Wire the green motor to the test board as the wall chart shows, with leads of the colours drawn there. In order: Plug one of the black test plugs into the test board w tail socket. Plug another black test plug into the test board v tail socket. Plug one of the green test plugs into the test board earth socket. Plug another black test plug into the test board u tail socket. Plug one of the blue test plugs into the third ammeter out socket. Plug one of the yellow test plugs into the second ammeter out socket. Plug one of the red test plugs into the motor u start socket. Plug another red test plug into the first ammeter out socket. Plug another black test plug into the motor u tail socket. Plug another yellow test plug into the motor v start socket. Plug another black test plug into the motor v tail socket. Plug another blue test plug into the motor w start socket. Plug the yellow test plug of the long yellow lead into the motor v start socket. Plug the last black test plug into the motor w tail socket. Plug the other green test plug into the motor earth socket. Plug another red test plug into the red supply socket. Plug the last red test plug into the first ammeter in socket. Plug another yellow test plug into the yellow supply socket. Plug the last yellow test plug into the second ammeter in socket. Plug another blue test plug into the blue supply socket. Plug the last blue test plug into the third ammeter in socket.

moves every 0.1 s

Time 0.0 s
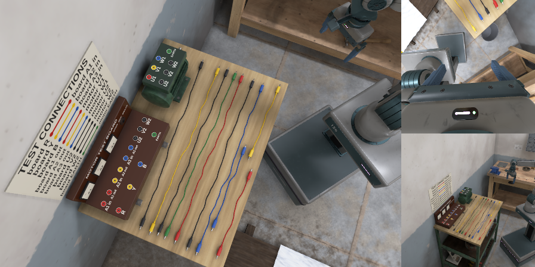C574 R607708383500600500447500585110e693651364

hold
B503500505
B509500518
B518501536
B526501552
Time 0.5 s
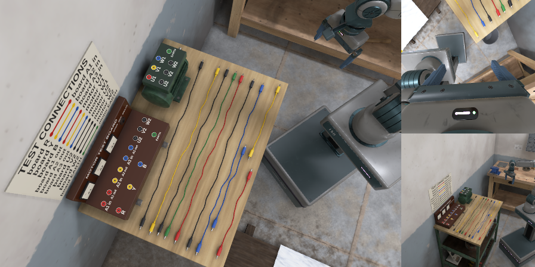C574 R601708374499600500441500580110e689651362

R499500498 B532502561
B534502566
R500500499 B534502566
R500500500 B532502559
B526501549
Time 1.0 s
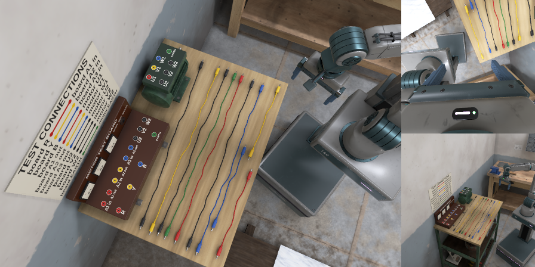C574 R584708342500600500423500564110e672651352

B519501535
B510500518
B507500507
R501500502 B515500506
B530501515
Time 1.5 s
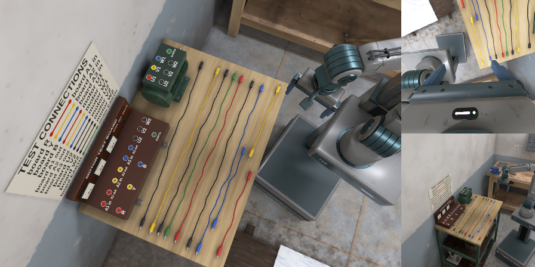C574 R579708332499600500420500560110e666651346

B544501524
R498500497 B553502528
B557502529
B556502529
B550501525
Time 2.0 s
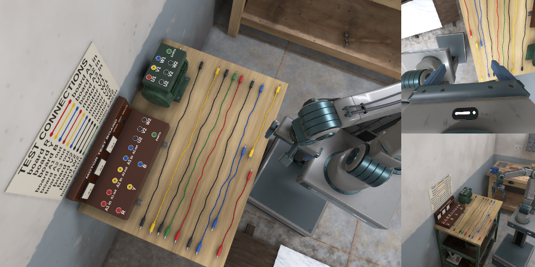C574 R563708298500600500414500550110e649651323

B540501520
B526501513
R501500502 B511500505
hold
hold
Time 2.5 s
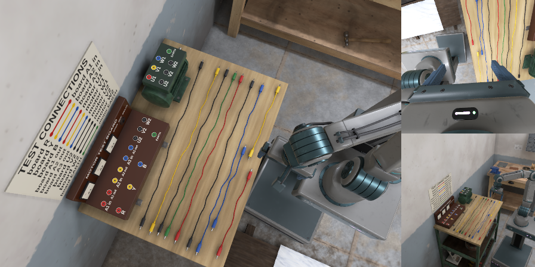C574 R558708288500600500412500548110e642651313

hold
hold
hold
hold
R496503498501504500460 B500500500
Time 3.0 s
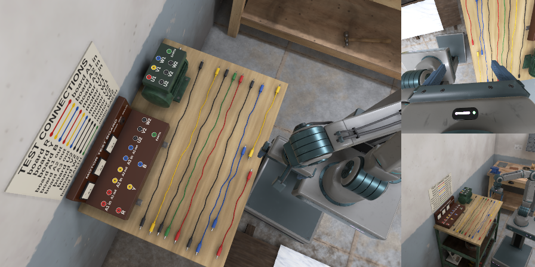C574 R558708288499600500412499548110e642651313

R490506497502508499460
R482511494503514498460
R476516491503520498460
R470519490504525497460
R467521489504528496484
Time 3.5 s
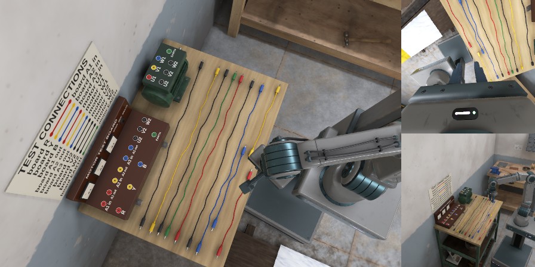C574 R548715284505600504431500572028e631647293

R465522487504529496500
R465522488503529496500
R465522488502529496500
R465522488502528495500
R465522487501528495500
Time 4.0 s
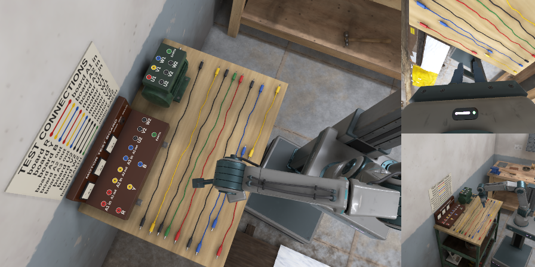C574 R527729276519598503483500599023e604655260

R465523487501528495500
R465523488500528495500
R465523487499529495500
R465522487498529495500
R465522487497528496500
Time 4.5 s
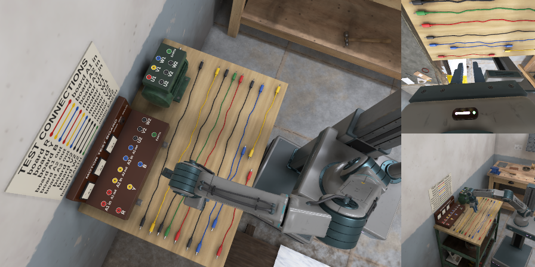C574 R508741268528595490537499593023e578673251

R464523487497528496500e463534503
R464523486497529496500e466534506
R464523486496529496500e470532510
R464522487495529497500
R463522487495529498500
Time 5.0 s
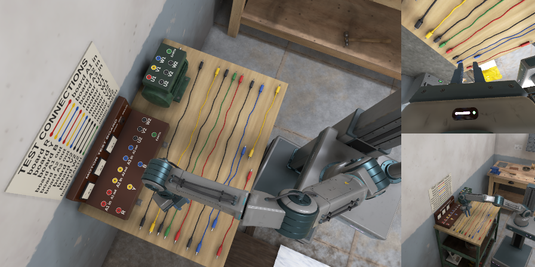C574 R488754261525592469579499561023e559692255

R463522487494529498500
R463521487494529499500
R463521487494529500500
R463521487494529501500
R463521488494529501500
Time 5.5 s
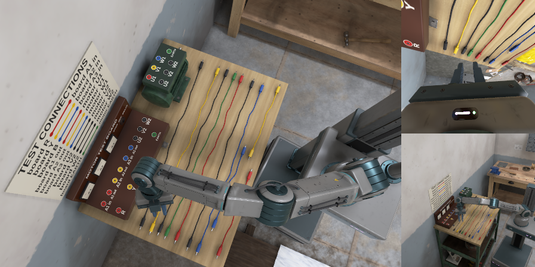C574 R468766254506587451599499511023e550704262

R463521488494529501500
R464522488494528502500e495516496
R470523491495523503500
R477523493497517503500
R486520496498511502500
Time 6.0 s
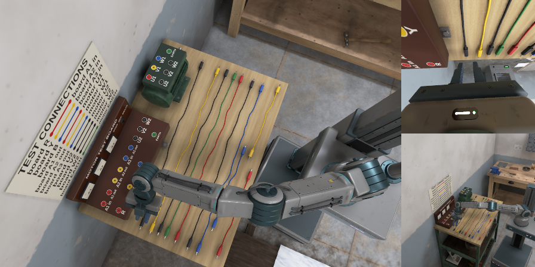C574 R453779249484582445595499470023e547714262

R494516497499505501500
R498510499500502501500
R499505500
hold
hold
hold
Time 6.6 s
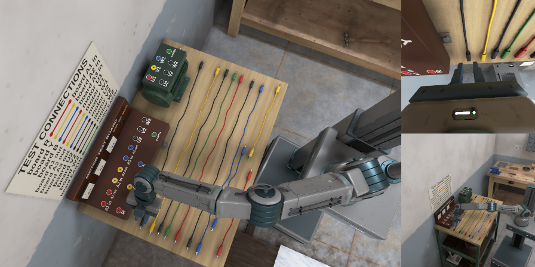C574 R452783249481582446595500467023e546716261

R500503496497499501500
R500507494494498502500
R500513495494498502500
R500516497496499501500
R500515498
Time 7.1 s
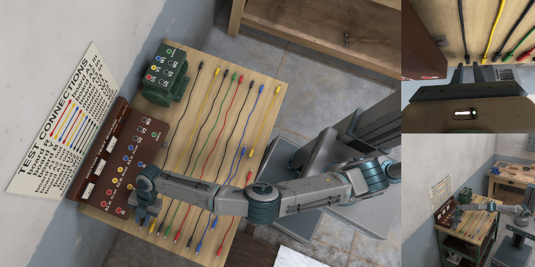C574 R452788247481577439595500470023e545718263

R500510499
hold
hold
R500500500500500501488
hold
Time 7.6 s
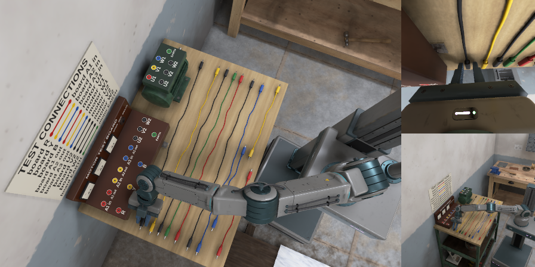C574 R452791247480577439595500470012e545720263

hold
hold
R500501500
R500506500
R500511500
R500511500
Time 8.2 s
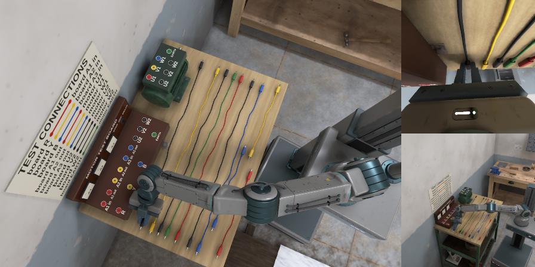C574 R452791246480576438595501470012e545720263

hold
hold
R500506500501500499494
R500498500501500499494
R501483502502499499494e504492496
R504466505503499499500e505483496
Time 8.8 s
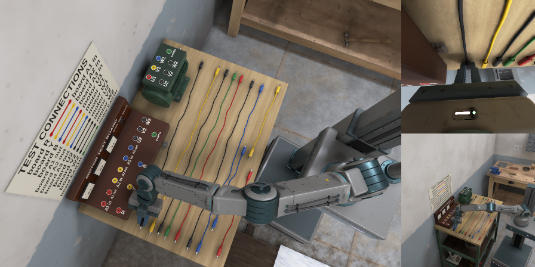C574 R452788247481577439595500470011e545719263

R510455512506497498500e508475498
R515451519509495497500e509472499
R519450527512493496500e510473501
R523451532515492496500e511474501
R525454536518491496500e511476500
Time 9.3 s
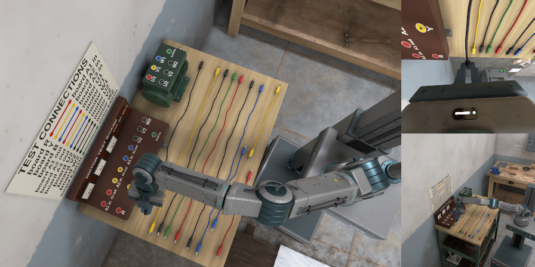C574 R460763259490588453598501480011e550704262

R526458539520490496500e510480499
R523466544522489496500e507486499
R519474549524488497500e504491499
R513481553526487498500e502497498
R507486556527486499500e500502496
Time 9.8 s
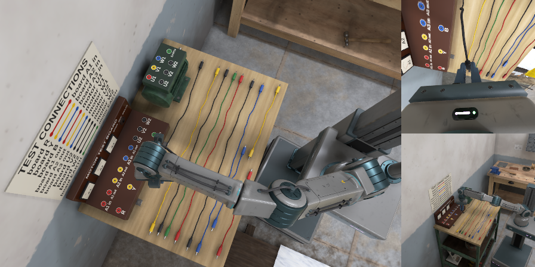C574 R471746283499600491600501501011e554697261

R499488558528486501500
R493488558528486502500
R485491557528486503500
R478497556527486505500
R473507554525487506500
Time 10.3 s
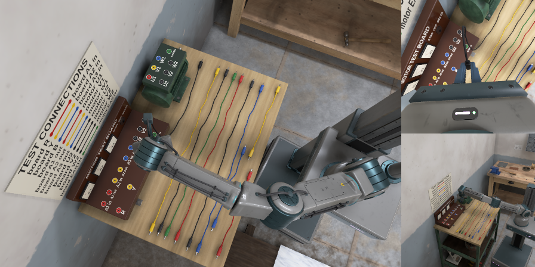C574 R465742314489592539597500526011e553701260

R470517551523488507500
R471528548522489508500e488532494
R474537544520490508500e489535493
R481540535516491507500e491533493
R488540528512493505500e494530494
